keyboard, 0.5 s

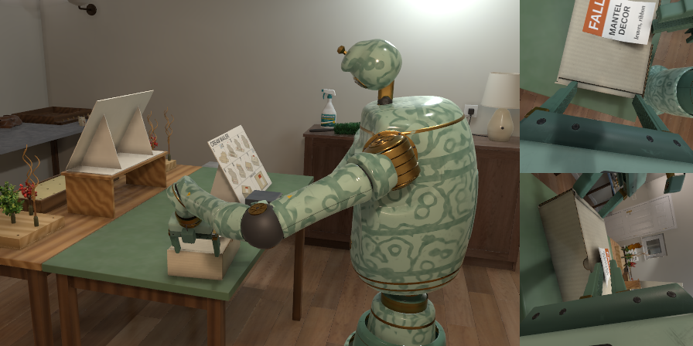R -75 544 1423, -96 20 -17, -21 -98 2, 14. L -161 559 1297, 8 89 45, 98 0 -17, 100. Base. Camera 646, 0 25 97, 100 -2 0

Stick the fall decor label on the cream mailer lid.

R> d34 r6 s6 L> x1
